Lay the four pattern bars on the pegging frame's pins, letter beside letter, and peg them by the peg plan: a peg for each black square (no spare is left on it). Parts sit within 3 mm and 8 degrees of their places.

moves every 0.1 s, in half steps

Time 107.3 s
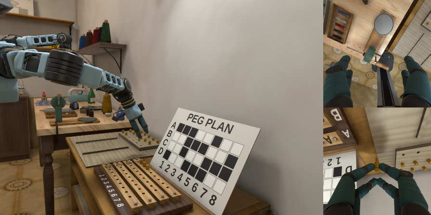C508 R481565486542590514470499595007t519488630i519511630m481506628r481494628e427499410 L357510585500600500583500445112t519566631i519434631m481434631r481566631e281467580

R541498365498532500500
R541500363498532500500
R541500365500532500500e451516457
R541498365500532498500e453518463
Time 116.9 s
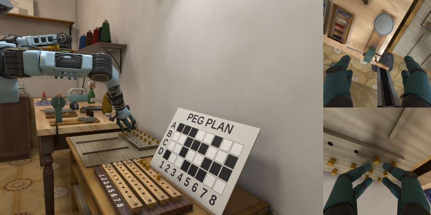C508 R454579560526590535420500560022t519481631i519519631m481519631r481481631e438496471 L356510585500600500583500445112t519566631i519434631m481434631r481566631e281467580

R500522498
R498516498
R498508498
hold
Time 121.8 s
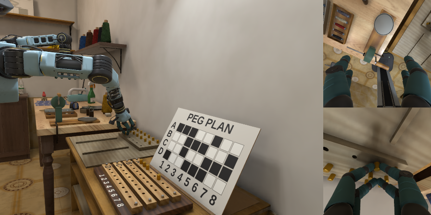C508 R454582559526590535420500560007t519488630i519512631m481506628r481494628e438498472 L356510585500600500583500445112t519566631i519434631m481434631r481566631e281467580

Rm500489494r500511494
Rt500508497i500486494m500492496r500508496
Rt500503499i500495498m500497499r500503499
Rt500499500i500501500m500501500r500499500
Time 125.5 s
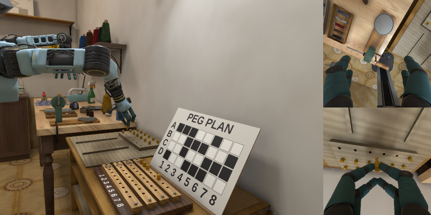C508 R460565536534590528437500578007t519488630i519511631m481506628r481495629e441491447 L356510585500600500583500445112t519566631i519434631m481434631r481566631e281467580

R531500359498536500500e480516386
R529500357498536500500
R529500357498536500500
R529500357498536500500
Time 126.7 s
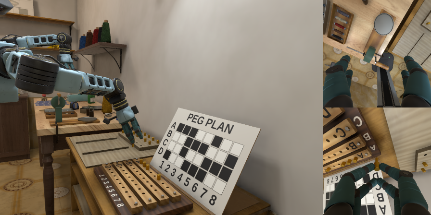C508 R477565466543590503493499600007t519488630i519511631m481506628r481495629e414504398 L357510585500600500583500445112t519566631i519434631m481434631r481566631e281467580

R529500359498536500500
R529504361498536498500
R529510369498534498500e453508475
R522520398500528498500
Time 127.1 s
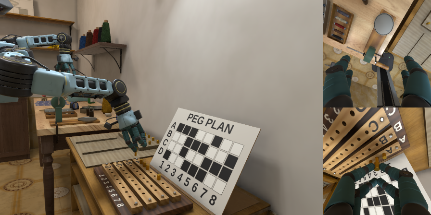C508 R482566443543590494513500599007t519488630i519511631m481506628r481495629e404505392 L357510585500600500583500445112t519566631i519434631m481434631r481566631e281467580

R513528430500522500500
R505528462
R502526484
R498518494
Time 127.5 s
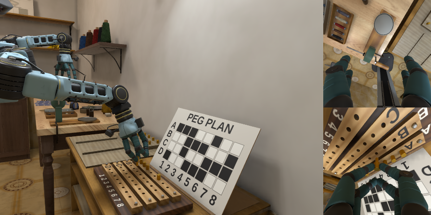C508 R484571433542590491523500597007t519488630i519511631m481506628r481495629e402506391 L357510585500600500583500445112t519566631i519434631m481434631r481566631e281467580

R498510498
hold
R498500500
hold
hold
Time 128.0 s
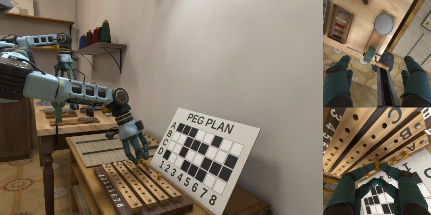C508 R484572433542590490523500597007t519488630i519511631m481506628r481495629e403506391 L357510585500600500583500445112t519566631i519434631m481434631r481566631e281467580

hold
R496500500
R496504500
R496508500
R498510500
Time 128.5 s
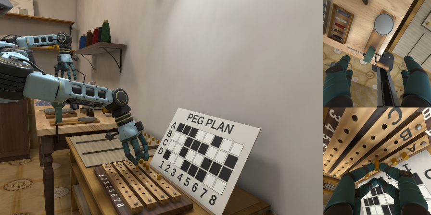C508 R484573433542590490523500597007t519488630i519511631m481506628r481495629e403506391 L357510585500600500583500445112t519566631i519434631m481434631r481566631e281467580

R498512500
R498512500
R498512500
R498512498
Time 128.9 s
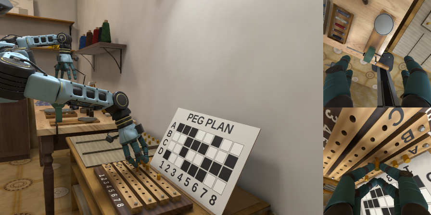C508 R484575433542590490523500597007t519488630i519511631m481506628r481495629e403506392 L357510585500600500583500445112t519566631i519434631m481434631r481566631e281467580

R498512498
R496512500
R496512500
R496512500
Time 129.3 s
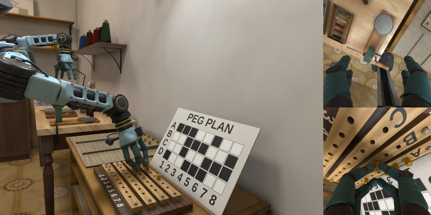C508 R484578433542590490523500597007t519488630i519511631m481506628r481495629e404506392 L357510585500600500583500445112t519566631i519434631m481434631r481566631e281467580

R498510500t500506498i500490496m500494497r500507497
Rt501500500i500501500m500499500r500499500
Rt500498500i500502500m500502500r500498500
Rt500496500i500504500m500504500r500496500
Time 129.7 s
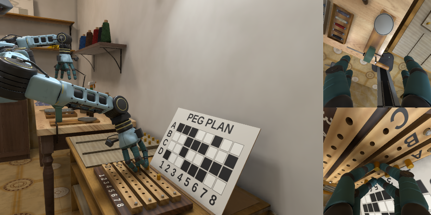C508 R484579433542590490523500597011t519486630i519514631m481507629r481493629e404506392 L356510585500600500583500445112t519566631i519434631m481434631r481566631e281467580

Rt499493500i500506500m500508501r500491501
Rt500493500i500506500m500509501r500490501
Rt500497500m500508501r500491501
Rm500506501r500494501
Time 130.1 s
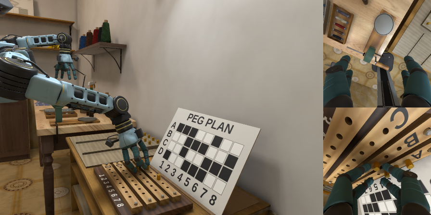C508 R484579434542590490523500597023t519480630i519519631m481516630r481483630e404506392 L357510585500600500583500445112t519566631i519434631m481434631r481566631e281467580

Rt500501501m500504501
hold
Rm500502501
Rm500502501
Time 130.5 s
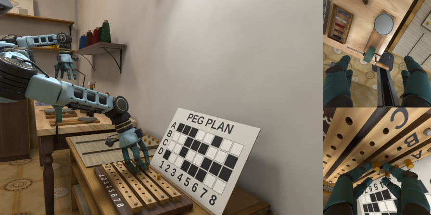C508 R484579433542590490523500597023t519481631i519520631m481518630r481481631e404506392 L357510585500600500583500445112t519566631i519434631m481434631r481566631e281467580

Rm500503501
hold
R498494500
R498478500m500503501e494506498
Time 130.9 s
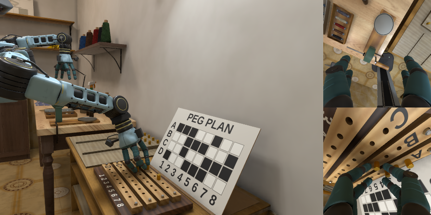C508 R484579433542590490523500597023t519481631i519520631m481519631r481481631e404506392 L357510585500600500583500445112t519566631i519434631m481434631r481566631e281467580

R496458506500496500500m500503501
R487444534500488500500m500501500
R479442570500478498500m500499500
R470456605500470498500
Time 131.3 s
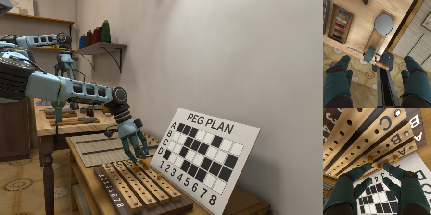C508 R482571440543590494515500599023t519481631i519520631m481520631r481481631e404506392 L356510585500600500583500445112t519566631i519434631m481434631r481566631e281467580

R467474627500466500500
R463490635500466500500e557494535
R461496639500466500500e565492543
R461498639500464500500e569490551
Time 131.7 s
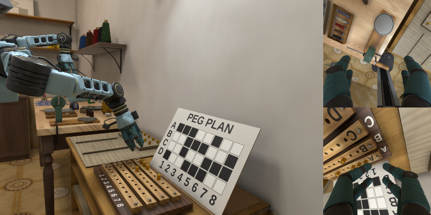C508 R476569463544590501496500600023t519481631i519520631m481520631r481481631e412504397 L357510585500600500583500445112t519566631i519434631m481434631r481566631e281467580

R461496639500464500500
R461498637502464500500
R461498639502464500500
R461498639502464502500
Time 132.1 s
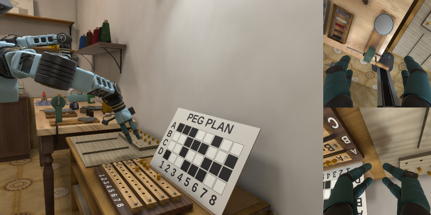C508 R470569486543590510476501597023t519481631i519520631m481520631r481481631e424501407 L357510585500600500583500445112t519566631i519434631m481434631r481566631e281467580

R461498639500464502500
R461498639500464502500
R459498639502464500500
R461498639502464500500
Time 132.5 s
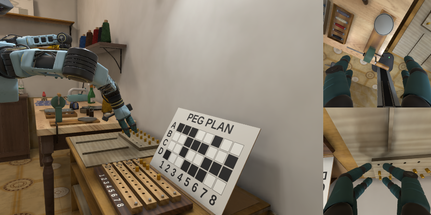C508 R464569510540590518457501590023t519481631i519520631m481520631r481481631e435496425 L357510585500600500583500445112t519566631i519434631m481434631r481566631e281467580

R461496639502464500500
R461496639502464500500
R461498639502464500500
R461498639502464500500
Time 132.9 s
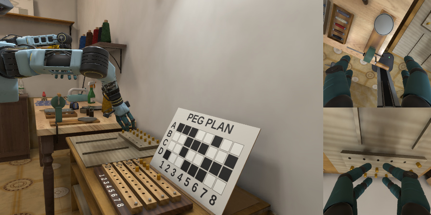C508 R458569533535590526439501579023t519481631i519520631m481520631r481481631e441493444 L357510585500600500583500445112t519566631i519434631m481434631r481566631e281467580

R461498639502464500500
R463498639502464500500
R463498639502464500500e482498620
R465506631502466500500
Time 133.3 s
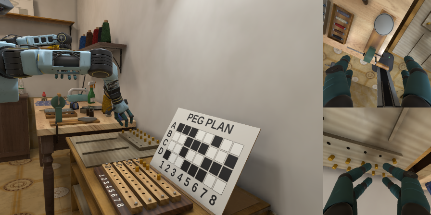C508 R452569556529590532424501565023t519481631i519520631m481520631r481481631e440492464 L357510585500600500583500445112t519566631i519434631m481434631r481566631e281467580

R468514617502470500500
R476524587504476500500
R485530554504482500500
R494526524
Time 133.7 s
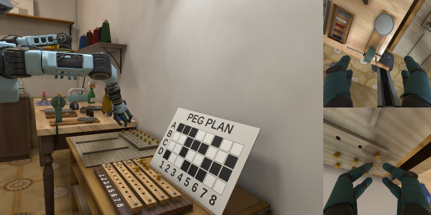C508 R448573570524590536416500555023t519481631i519520631m481520631r481481631e436495478 L356510585500600500583500445112t519566631i519434631m481434631r481566631e281467580

R498520508
R500514500
hold
hold
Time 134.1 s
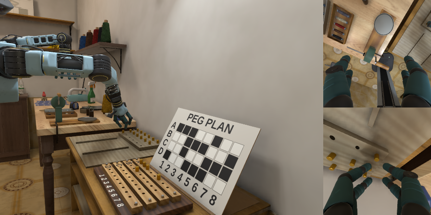C508 R448576571523590537416500554023t519481631i519520631m481520631r481481631e435497480 L356510585500600500583500445112t519566631i519434631m481434631r481566631e281467580

hold
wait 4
R498510498
R498520496
R498528496
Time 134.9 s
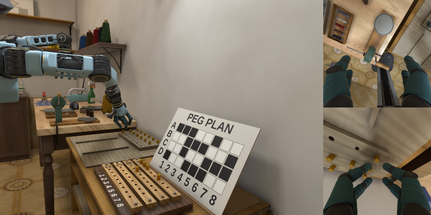C508 R448577571524590537416500554023t519481631i519520631m481520631r481481631e435497480 L356510585500600500583500445112t519566631i519434631m481434631r481566631e281467580

R498528496
R498524498
R498516498
R498510498
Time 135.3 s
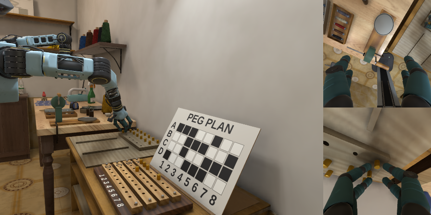C508 R448582571524590537416500554023t519481631i519520631m481520631r481481631e435500480 L356510585500600500583500445112t519566631i519434631m481434631r481566631e281467580

hold
hold
Rt500506500i500495500m500494500r500504500
hold
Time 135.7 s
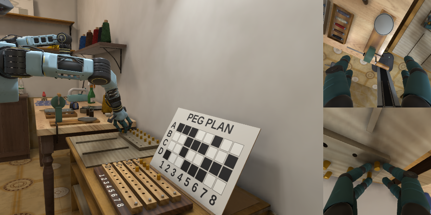C508 R448582571524590537416500554021t519482631i519519631m481519631r481481631e435500481 L356510585500600500583500445112t519566631i519434631m481434631r481566631e281467580

Rt500506500m500494500r500505500
Rt500505499i500495500m500494499r500505500
Ri500495500r500504500
Rt500501500i500498500m500497500r500505500
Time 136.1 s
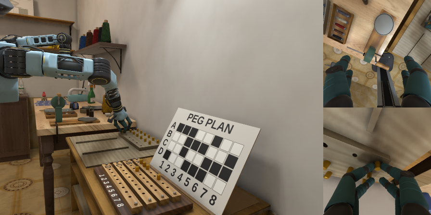C508 R448582571524590537416500554010t519488631i519514631m481512631r481487631e435500481 L356510585500600500583500445112t519566631i519434631m481434631r481566631e281467580

Rt500505499i500494498m500494498r500505498
Rt500509496i500487494m500488495r500511495
Rt500513494i500481491m500483491r500515492
Rt500511495i500483492m500488494r500511494
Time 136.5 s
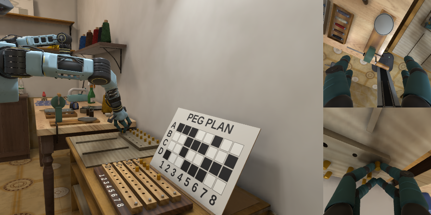C508 R448582571524590537416500554007t519490631i519513631m481505629r481493629e435500481 L356510585500600500583500445112t519566631i519434631m481434631r481566631e281467580

Rt500511495i500482492r500511495
Rm500489495
Rr500511495
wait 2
R498486498
R498472498
R498454498
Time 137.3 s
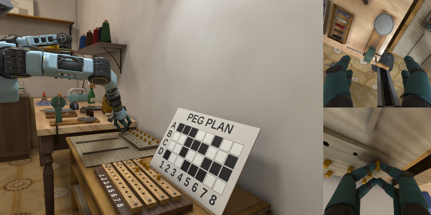C508 R448581570524590537416500554007t519490630i519513631m481505629r481493629e435499480 L356510585500600500583500445112t519566631i519434631m481434631r481566631e281467580

R500440494500502500500
R505426472500512500500
R513424444500520500500e519458446
R522438410500528500500e522458426
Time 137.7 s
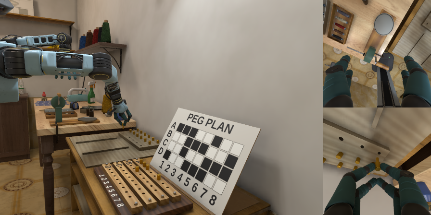C508 R449570567526590536418500558007t519490630i519513631m481505629r481493629e437494475 L356510585500600500583500445112t519566631i519434631m481434631r481566631e281467580

R530460383498530500500e522470408
R533480367498532500500
R535492361498534502500
R535498359498534502500
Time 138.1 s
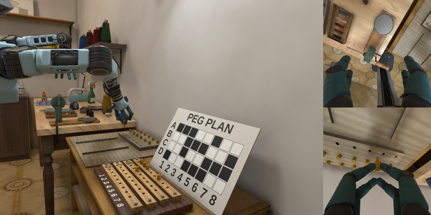C508 R455565547532590531430500571007t519490630i519513631m481505629r481493629e441490457 L356510585500600500583500445112t519566631i519434631m481434631r481566631e281467579

R535500361498534500500
R535500361498534500500
R535500361498534500500
R535502359498534500500
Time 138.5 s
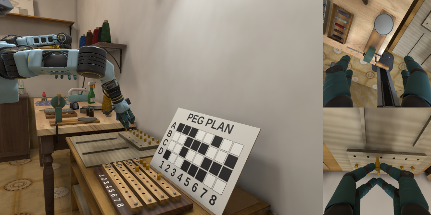C508 R461565524536590525444499583007t519490630i519513631m481505629r481493629e439493437 L357510585500600500583500445112t519566631i519434631m481434631r481566631e281467579

R535502359498534500500
R535500359498534500500
R535500359498534500500
R535500361498534500500
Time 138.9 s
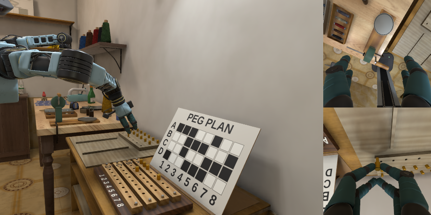C508 R467565501540590518461499592007t519490630i519513631m481505629r481493629e432498418 L357510585500600500583500445112t519566631i519434631m481434631r481566631e281467579

R535500359498534500500
R535500359498534500500
R535500359498534500500e428524427
R535500359498534500500e427522434
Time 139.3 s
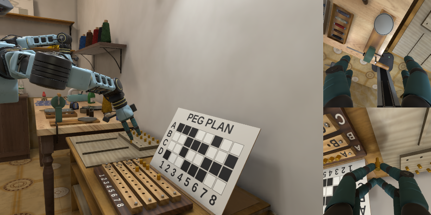C508 R474565478542590510479499598007t519490630i519513631m481505629r481493629e421501403 L357510585500600500583500445112t519566631i519434631m481434631r481566631e281467580

R535500361498534498500e431522445
R535500361498534498500t500510496r500510495e435514453
R535498361498534498500e439514461
R535498361500534500500
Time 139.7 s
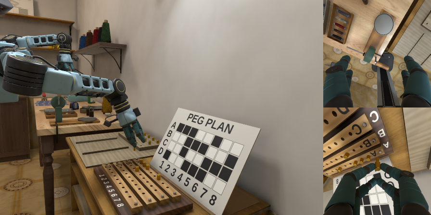C508 R480565455544590501498500600007t519490631i519513631m481505629r481493629e409504395 L357510585500600500583500445112t519566631i519434631m481434631r481566631e281467580

R533500363500534500500
R531508371500532500500
R528514385498528498500
R520524416498522498500e486506494
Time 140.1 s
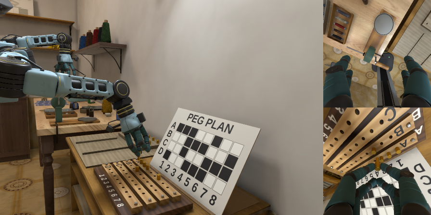C508 R486566433543590494516499599007t519490631i519513631m481505629r481493629e402505391 L357510585500600500583500445112t519566631i519434631m481434631r481566631e281467580

R511530450498514498500e496510500
R504528476498508500500
R500522492
R498514498
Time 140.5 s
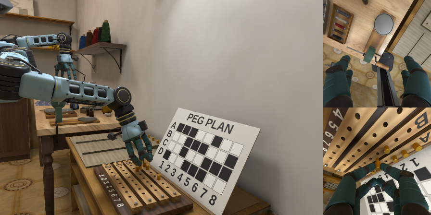C508 R487571427542590490523500597007t519490631i519513631m481505629r481493629e401506391 L357510585500600500583500445112t519566631i519434631m481434631r481566631e281467580

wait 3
Rm500490495
hold
hold
R498500500
R496504502
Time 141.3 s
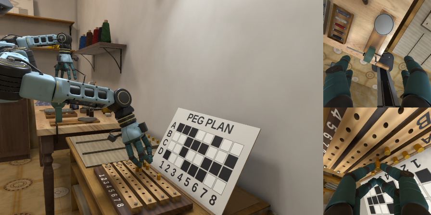C508 R488572427542590490523500597007t519490631i519513631m481505629r481493629e402506391 L357510585500600500583500445112t519566631i519434631m481434631r481566631e281467580

R496508502
R496510502
R498512500
R498512500
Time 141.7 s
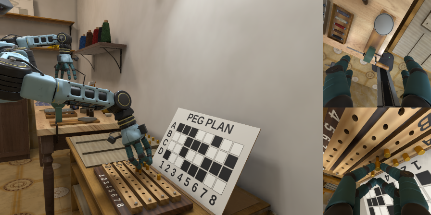C508 R487574427542590490523500597007t519490631i519513631m481505629r481493629e402506391 L357510585500600500583500445112t519566631i519434631m481434631r481566631e281467580

R498512500
R496512500
R498512498
R498510498
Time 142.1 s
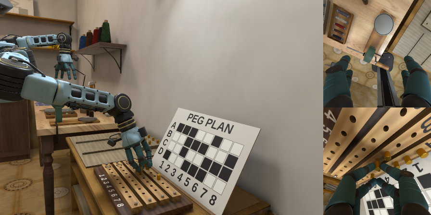C508 R487577427542590490523500597007t519490631i519513631m481505629r481493629e403507391 L357510585500600500583500445112t519566631i519434631m481434631r481566631e281467580

R498512498
R496512500
R498510500t500505499i500491497m500495498r500505498
R498504500t500499500i500499500m500501500r500501500
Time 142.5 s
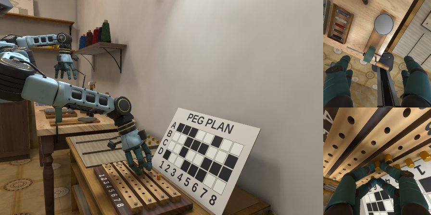C508 R487579427542590490523500597008t519489631i519513631m481505629r481493629e403507392 L357510585500600500583500445112t519566631i519434631m481434631r481566631e281467580

Rt500498500i500502500m500502500r500498500
Rt500496500i500504500m500504500r500496500
Rt500493500i500508500m500509501r500492501
Rt500493500m500510501r500491501
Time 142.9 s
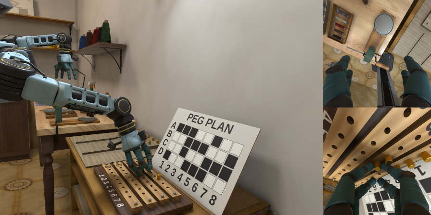C508 R487579427542590490523500597016t519485631i519517631m481509629r481489629e403507392 L357510585500600500583500445112t519566631i519434631m481434631r481566631e281467580

Ri500503500m500509502r500492502
Rt500498500m500506501
Ri500499500r500497501
hold
Rm500502500
Rm500501500r500499500
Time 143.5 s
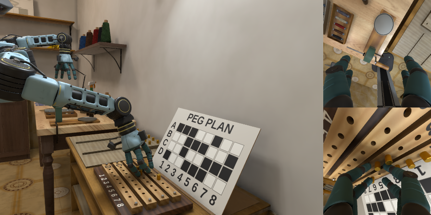C508 R487579427542590490523500597024t519480631i519520631m481519631r481481631e403507392 L357510585500600500583500445112t519566631i519434631m481434631r481566631e281467580

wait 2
R498478500
R496458506500498500500
R495442536500490500500
R491442570500480500500e514494506
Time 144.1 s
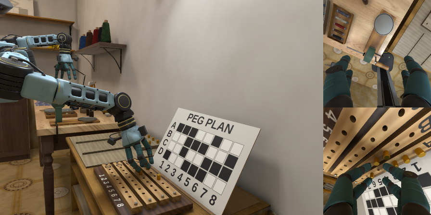C508 R487574428543590491521500598024t519480631i519520631m481519631r481481631e403506391 L357510585500600500583500445112t519566631i519434631m481434631r481566631e281467580

R490456606500472500500e532500517
R491474628500470500500
R493488638500468500500
R493496640500468500500
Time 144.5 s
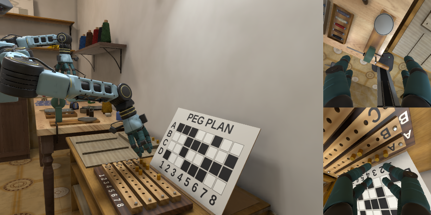C508 R486569448543590497505501600023t519480631i519520631m481519631r481481631e410505395 L357510585500600500583500445112t519566631i519434631m481434631r481566631e281467580

R495496642502468500500
R497498642502468500500
R501498642502468500500
R503498642502468500500
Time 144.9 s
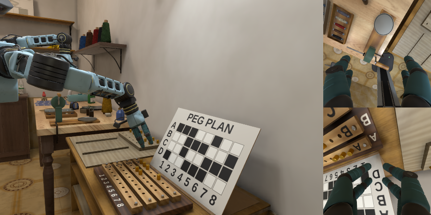C508 R486569472543590505487500599023t519480631i519520631m481519631r481481631e423501406 L357510585500600500583500445112t519566631i519434631m481434631r481566631e281467580

R507498642502468500500
R509496642502468500500
R513496642502466500500
R513498642502468498500
